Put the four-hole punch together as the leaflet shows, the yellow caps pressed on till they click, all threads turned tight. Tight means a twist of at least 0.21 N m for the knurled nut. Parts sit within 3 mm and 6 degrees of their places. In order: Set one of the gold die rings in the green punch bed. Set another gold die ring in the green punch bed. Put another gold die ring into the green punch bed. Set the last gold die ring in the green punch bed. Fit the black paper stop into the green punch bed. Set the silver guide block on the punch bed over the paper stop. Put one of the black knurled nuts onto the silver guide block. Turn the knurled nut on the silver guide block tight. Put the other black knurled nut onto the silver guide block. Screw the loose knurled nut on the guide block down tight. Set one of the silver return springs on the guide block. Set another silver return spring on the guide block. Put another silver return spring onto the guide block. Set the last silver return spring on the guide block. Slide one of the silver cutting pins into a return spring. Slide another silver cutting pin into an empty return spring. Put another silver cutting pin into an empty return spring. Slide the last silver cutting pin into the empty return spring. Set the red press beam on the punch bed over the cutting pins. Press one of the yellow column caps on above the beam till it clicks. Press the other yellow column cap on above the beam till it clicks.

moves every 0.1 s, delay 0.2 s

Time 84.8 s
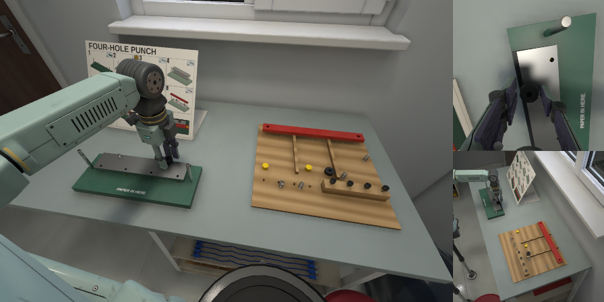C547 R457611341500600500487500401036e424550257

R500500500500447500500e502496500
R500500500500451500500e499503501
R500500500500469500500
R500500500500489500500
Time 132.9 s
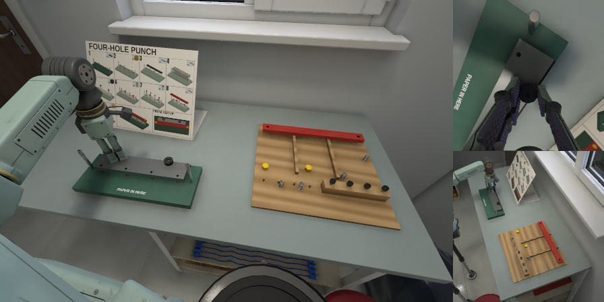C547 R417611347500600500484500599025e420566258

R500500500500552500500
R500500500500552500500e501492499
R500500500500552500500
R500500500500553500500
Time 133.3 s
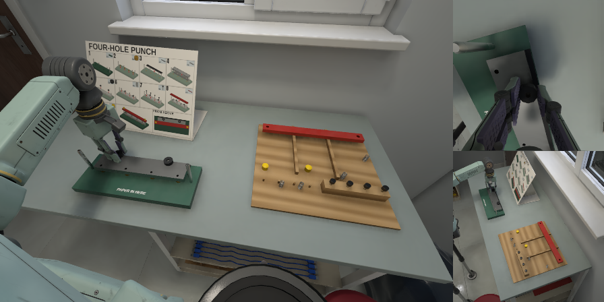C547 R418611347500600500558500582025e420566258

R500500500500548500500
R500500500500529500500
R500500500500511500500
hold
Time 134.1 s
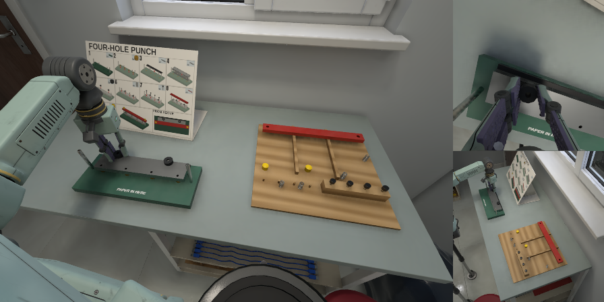C547 R418611347500600500598500519025e420566258

hold
R501500500500496500500
R501500500500478500500
R500500500500458500500
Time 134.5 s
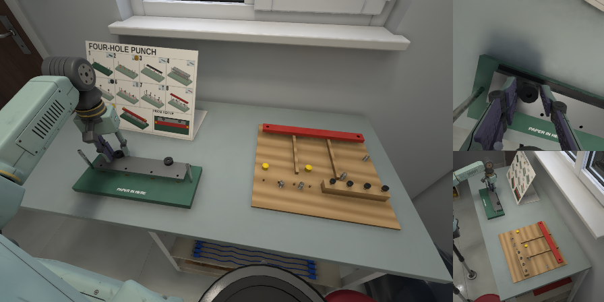C547 R417611347500600500598500520036e420566258

R500500500500449500500
R500500500500446500500
R500500500500446500500
R500500500500445500500
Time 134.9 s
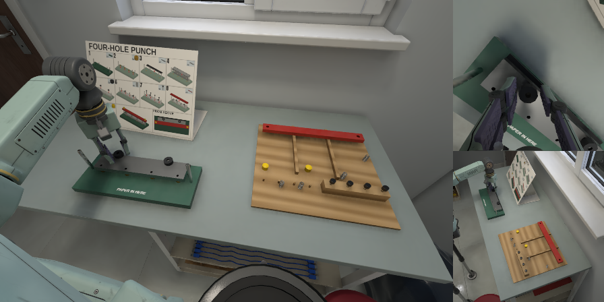C547 R418611347500600500569500573036e420564258

R500500500500446500500
R500500500500447500500
R500500499500446500500
R500500500500447500500
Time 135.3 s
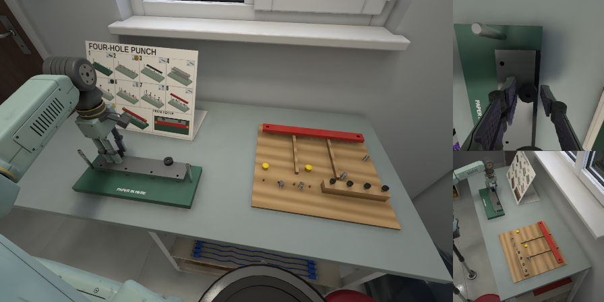C547 R418611347500600500494500600036e421562258

R500499500500447500500
R500499500500447500500
R500500500500446500500
R500500500500446500500
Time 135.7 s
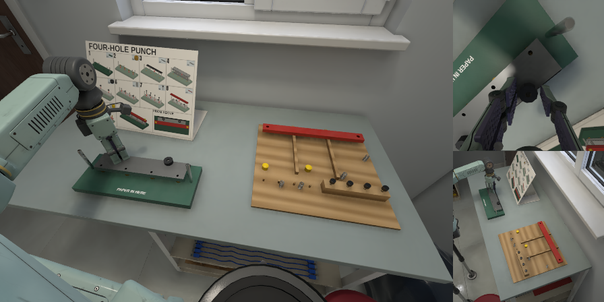C547 R418611347500600500418500557036e421559257

R500500500500448500500
R500500500500447501500
R500500500500446501500
R500500500501447500500
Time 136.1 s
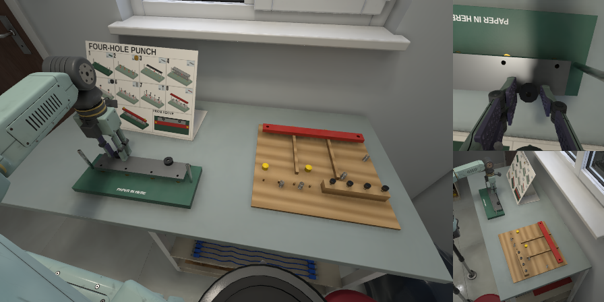C547 R418611347500600500401500489036e422555257

R500500500501447500500
R500500500500446500500
R500500500500446500500
R500500500500447500500e500500500
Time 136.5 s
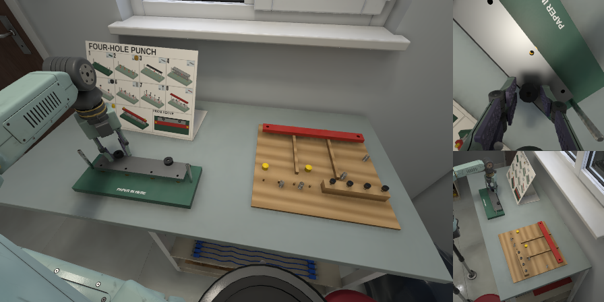C547 R418611347500600500447500415036e424550257

R500499500500446500500
R500500500500446500500
R500500500500447500500e499503499
R500500500500448500500
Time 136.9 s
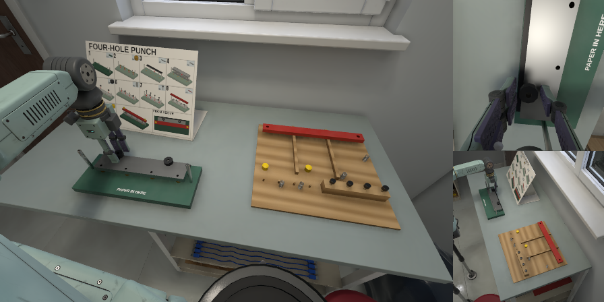C547 R418611347500600500516500401036e425548257

R499500500500448500500e501498500
R500499500500451500500
R500500500500469500500
R500500500500490500500
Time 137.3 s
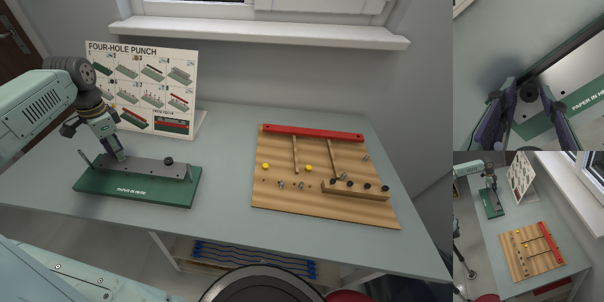C547 R417611347500600500586500450036e425548257

hold
R500500500500500500485
hold
hold
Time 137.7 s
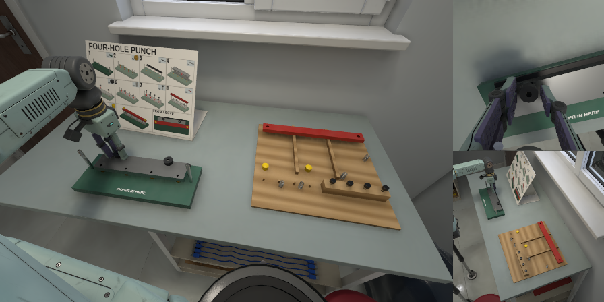C547 R417611347500600500591500458035e425547257

hold
hold
hold
R499500500500504500493
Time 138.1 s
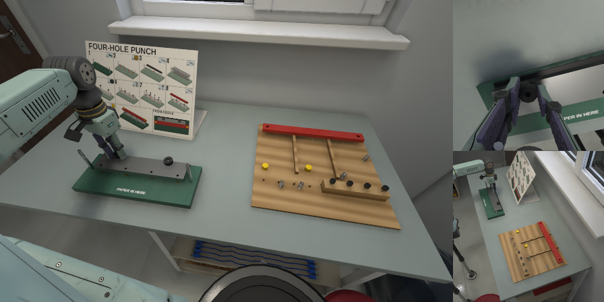C547 R418611347500600499591500458025e425547257

R499500500501523500504
R499500500501542500500
R499500501500551500500
R499500501500553500500
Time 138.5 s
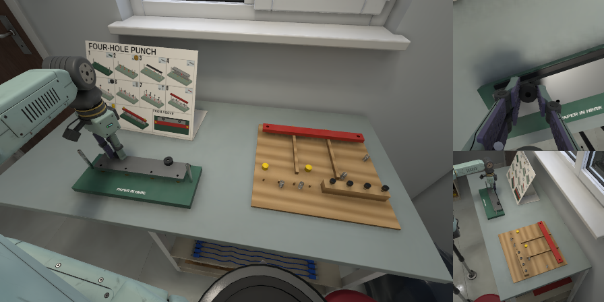C547 R418611347500600500578500438025e424549257

R499500501500553500500
R500500501500553500500
R500500501500554500500
R500500501500553500500
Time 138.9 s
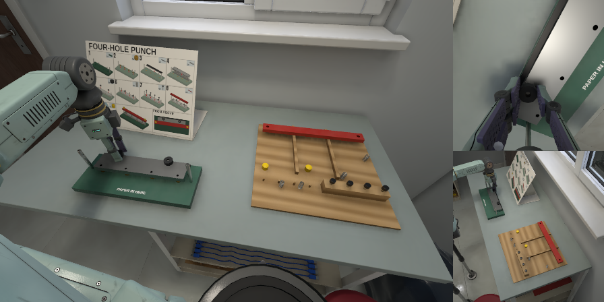C547 R418611347500600499510499401025e423553257

R500500501500554500500
R500500501500554500500
R500500501500553500500
R500500501500553500500
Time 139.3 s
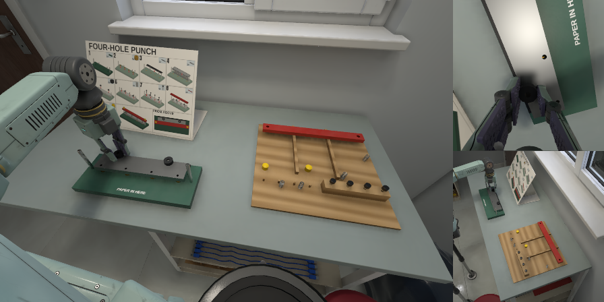C547 R418611347500600500435499424025e422557257

R500500501500554499500
R501500501500554499500
R501500500500554500500
R501500500500554500500
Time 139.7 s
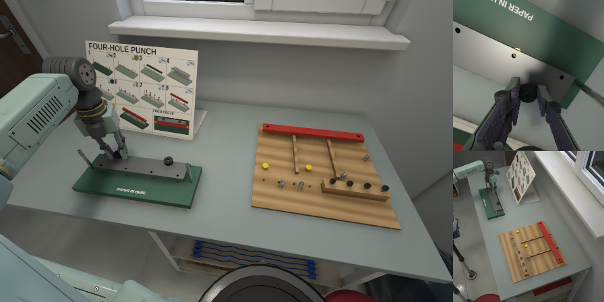C547 R417611347500600500400500504025e421560257

R501500500500554500500
R501500500500554500500
R500500500499553500500
R500500500499554500500
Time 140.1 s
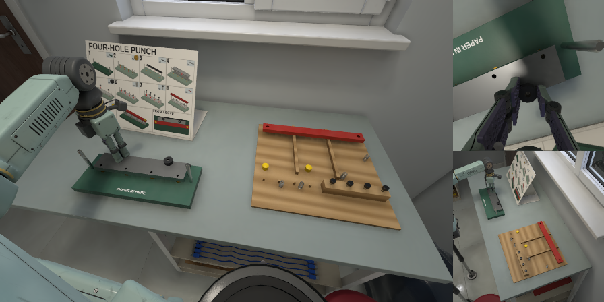C547 R417611347500600500427500568025e421563258

R500500500500553500500
R500500499500553500500
R500500499499554500500
R500500499499553500500
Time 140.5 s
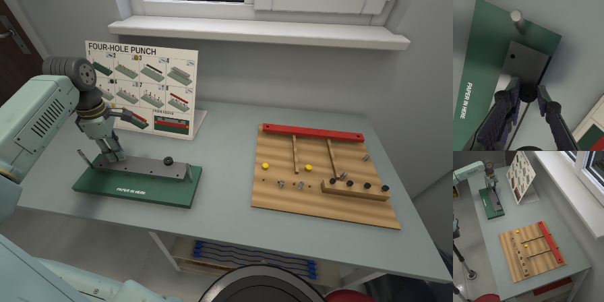C547 R418611347500600500509500600025e420565258

R500500500500553500500
R500500500499554500500
R499500500499554500500
R499500500500550500500
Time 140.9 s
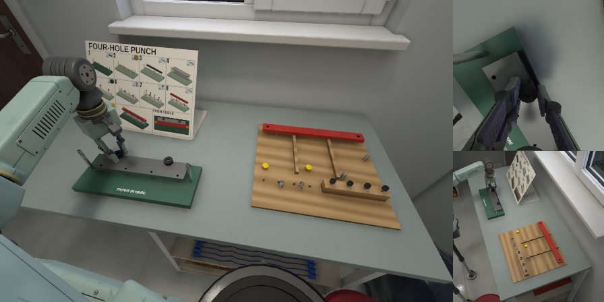C547 R418611347500600500578500563025e420567258

R499500500500531500500
hold
hold
R499500500500500500500
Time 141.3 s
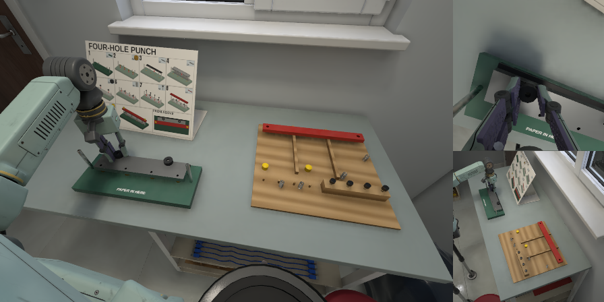C547 R418611347500600500598500519025e420568259

hold
R499500500500500500511
hold
hold
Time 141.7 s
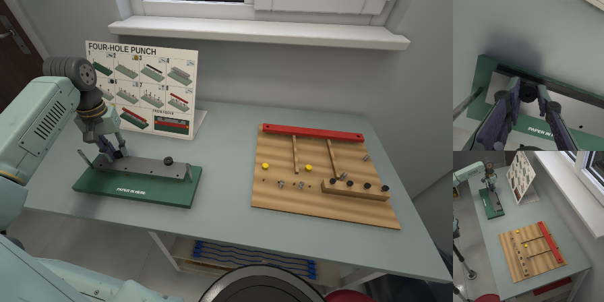C547 R418611347500600500598500518025e420568259

hold
R500500500500496500500
R500500500500477500500
R500500500500457500500
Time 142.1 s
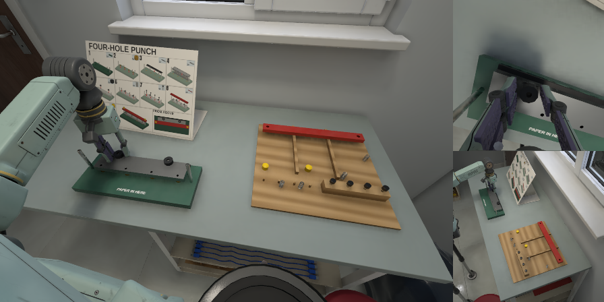C547 R417611347500600500598500519036e420568259

R500500500500448500500e502485497
R500500500500446500500
R500499500500447500500
R500500500500448500500
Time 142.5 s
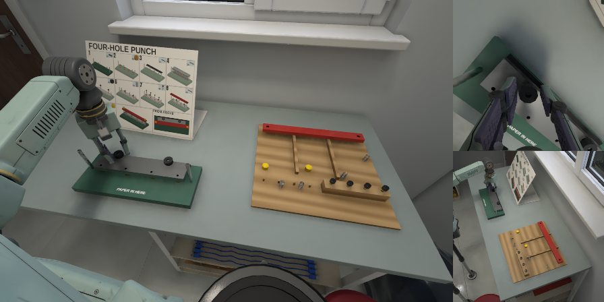C547 R417611347500600500567500574036e421563258

R500500500500447500500
R501500500500447500500
R500500500500446500500
R500500500500446500500
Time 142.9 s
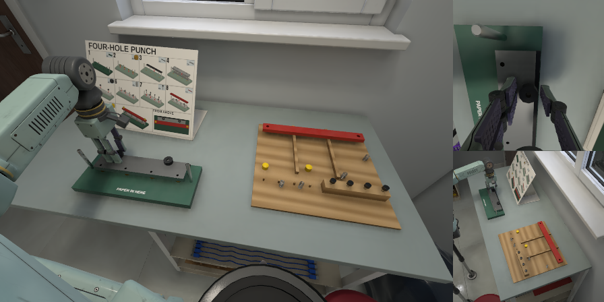C547 R418611347500600500484500599036e421560258

R500500500500446500500
R500500500500447501500
R500500500500448501500
R500500500501447500500e500497499
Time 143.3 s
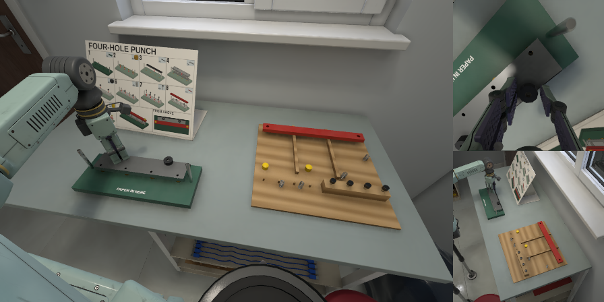C547 R418611347500600500423500564036e422557257

R500500500501446500500
R500500500500447500500
R500500500500448500500
R500500500500447500500
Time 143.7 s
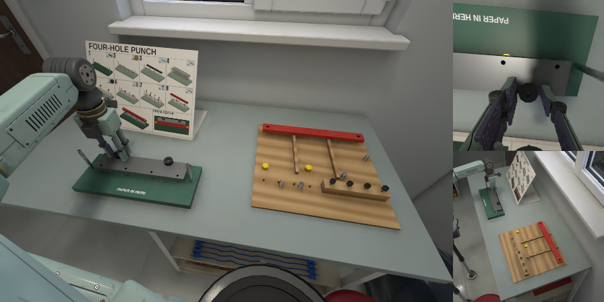C547 R418612347500600500402500480036e422555257

R500500500500447500500
R500499500500446500500
R500499500500447500500
R500500500500447500500e502495500
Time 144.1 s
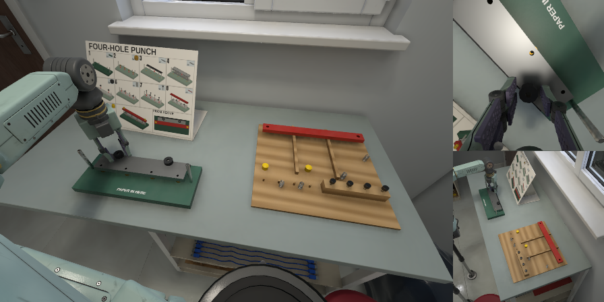C547 R418612347500600500439500421036e424550257

R500500500500447500500e501498499
R500500500500447500500e498506499
R500500500500447500500e498505499
R500501500500447500500
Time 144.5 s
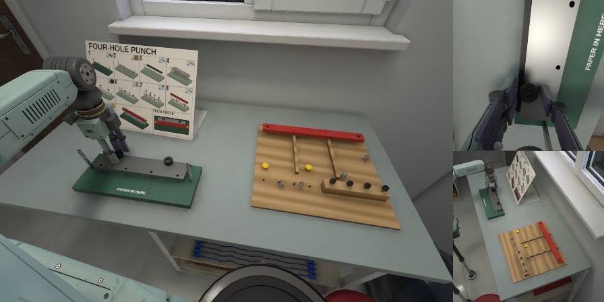C547 R417611347500600500515500401036e424549257

R500500500500447500500
R500500500500451500500e502496500
R500499500500469500500
R500500500500489500500
